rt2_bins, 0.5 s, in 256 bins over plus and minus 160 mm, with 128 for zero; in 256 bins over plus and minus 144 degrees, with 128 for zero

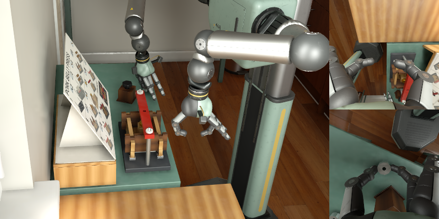R 296 -326 18, -16 -4 -99, -22 98 0, 26, tips 0 -23 144, 23 97 135, 0 21 146, -23 96 135. L 413 306 222, 0 0 -100, 93 -36 0, 41, tips 0 30 129, 23 -102 129, 0 -29 131, -23 -100 131. Base. Camera 1033 1304 1078, -38 -74 -55, -91 42 6

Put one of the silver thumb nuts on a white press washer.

0 130 132 166 128 128 128 230 128 123 130 128 124 130 128 135 131 128 124 131 128 128 128 128 128 128 171 128 128 128 128 128 128 128 128 128 128 128 128 128 128 128
